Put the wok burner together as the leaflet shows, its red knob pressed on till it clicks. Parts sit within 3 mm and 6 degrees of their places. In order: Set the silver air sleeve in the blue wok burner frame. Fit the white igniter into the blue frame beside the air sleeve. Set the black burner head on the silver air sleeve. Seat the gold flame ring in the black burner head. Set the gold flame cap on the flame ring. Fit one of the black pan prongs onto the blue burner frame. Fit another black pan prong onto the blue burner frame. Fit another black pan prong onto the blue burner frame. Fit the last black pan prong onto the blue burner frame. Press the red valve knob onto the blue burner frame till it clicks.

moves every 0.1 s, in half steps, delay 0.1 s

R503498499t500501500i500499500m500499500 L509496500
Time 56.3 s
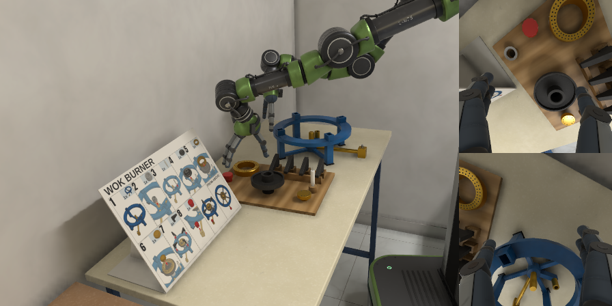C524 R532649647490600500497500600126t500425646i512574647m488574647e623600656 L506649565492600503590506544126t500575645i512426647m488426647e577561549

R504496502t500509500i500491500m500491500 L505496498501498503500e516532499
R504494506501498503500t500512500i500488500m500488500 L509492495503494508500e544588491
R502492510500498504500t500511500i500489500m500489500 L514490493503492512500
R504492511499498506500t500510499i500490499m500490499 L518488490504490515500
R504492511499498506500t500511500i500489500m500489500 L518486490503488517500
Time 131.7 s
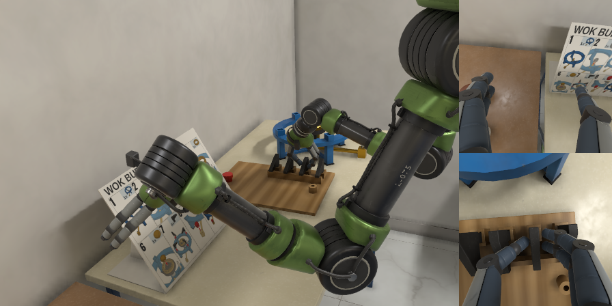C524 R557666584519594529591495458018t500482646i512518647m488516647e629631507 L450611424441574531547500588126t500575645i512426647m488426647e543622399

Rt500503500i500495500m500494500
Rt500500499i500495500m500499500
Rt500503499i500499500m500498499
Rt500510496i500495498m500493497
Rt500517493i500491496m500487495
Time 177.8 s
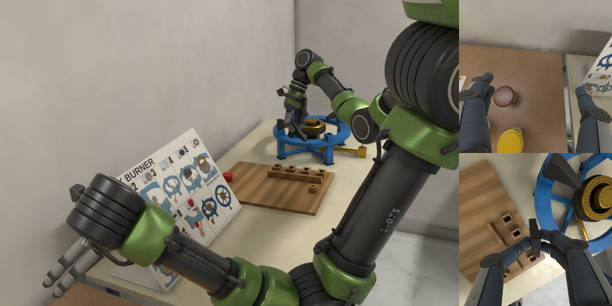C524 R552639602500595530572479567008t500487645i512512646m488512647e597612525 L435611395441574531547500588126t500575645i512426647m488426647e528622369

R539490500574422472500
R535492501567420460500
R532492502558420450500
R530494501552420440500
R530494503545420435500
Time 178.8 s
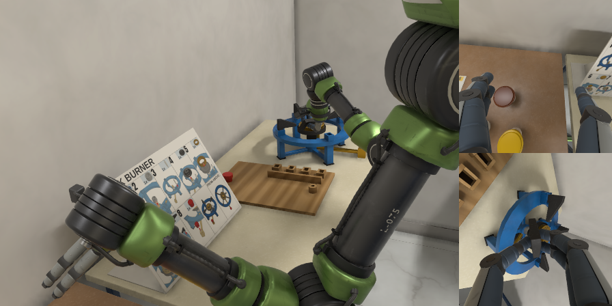C524 R564637605484564575458427554008t500487645i512512646m488512647e603625504 L435611395441574531547500588126t500575645i512426647m488426647e528622369

R533490509492426417500
R537488510480426418500
R542490513470426422500
R548488515457426430500
R556490517449426439500
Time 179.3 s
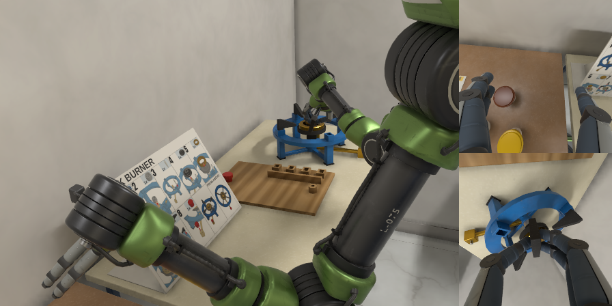C524 R571636608487580558407471520008t500487645i512512646m488512647e600622510 L435611395441574531547500588126t500575645i512426647m488426647e528622369

R560490519439424455500
R562494519437424469500
R556500517452428480500
R545504512472436489500
R529506504489454495500
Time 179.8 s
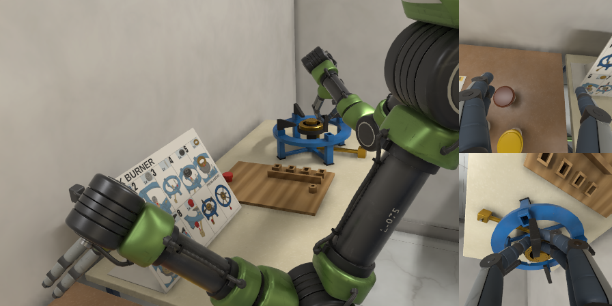C524 R581636611489597524402492483008t500487645i512512646m488512647e600616521 L435611395441574531547500588126t500575645i512426647m488426647e528622369

R515502500t500517492i500485493m500484492
hold
hold
hold
hold
R501498498500498500500
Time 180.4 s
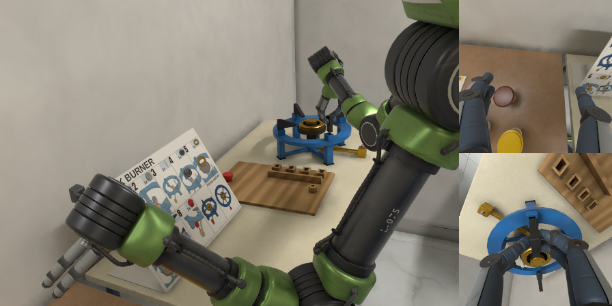C524 R583637611487597519405493468008t500487645i512512646m488512646e602616521 L435611395441574531547500588126t500575645i512426647m488426647e528622369

R502500501499498502500
R501504503499496502500
R501508503
R500512500
R501512498
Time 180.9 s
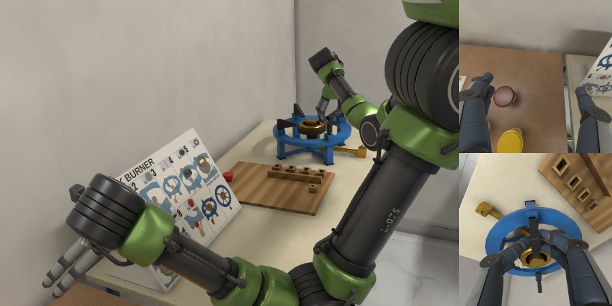C524 R583638612486597518406492467008t500487645i512512646m488512646e602616521 L435611395441574531547500588126t500575645i512426647m488426647e528622369

R501514498
R501512498
R501514498
R501514498
R502514496
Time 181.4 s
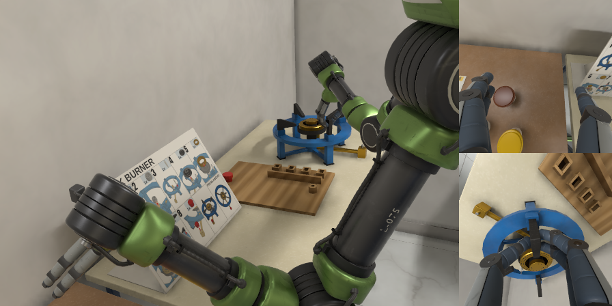C524 R583641612486597518406492467008t500487645i512512646m488512646e603617520 L435611395441574531547500588126t500575645i512426647m488426647e528622369

R503512497
R503512497
R503512499
R501510498
R501508498t500512495i500489495m500489495
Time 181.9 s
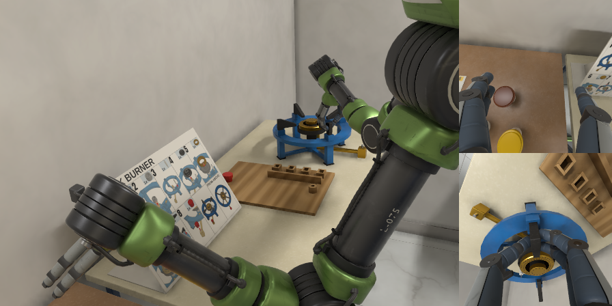C524 R583644612486597518406492467008t500487645i512512646m488512646e603617519 L435611395441574531547500588126t500575645i512426647m488426647e528622369

Rt500504499i500497499m500497499
Rt500499500i500501500m500501500
Rt500498500i500502500m500502500
Rt500497500i500503500m500503500
Rt500496500i500505500m500505500
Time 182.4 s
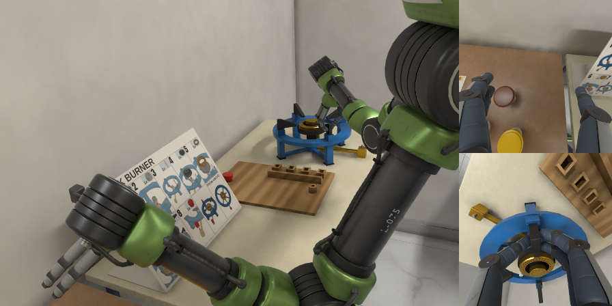C524 R583645612486597518406492467013t500484645i512514647m488514647e603617519 L435611395441574531547500588126t500575645i512426647m488426647e528622369

Rt500494500i500505500m500505500
Rt500496500i500504500m500504500
hold
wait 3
R501474498
R501452498t500496500i500504500m500504500
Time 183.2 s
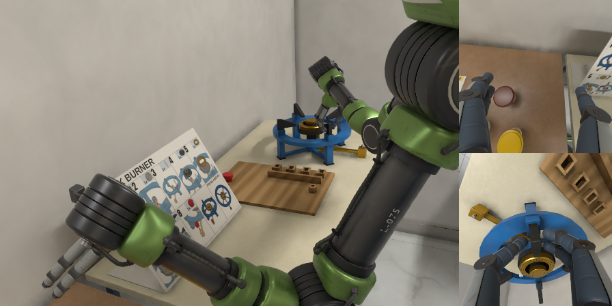C524 R583645612486597518406492467024t500479645i512520647m488520647e603617519 L435611395441574531547500588126t500575645i512426647m488426647e528622369

R495432496498504499500t500487500i500513500m500513500
R485430493498512499500
R458446485506528501500
R428470476516542503500
R398498464530554516500
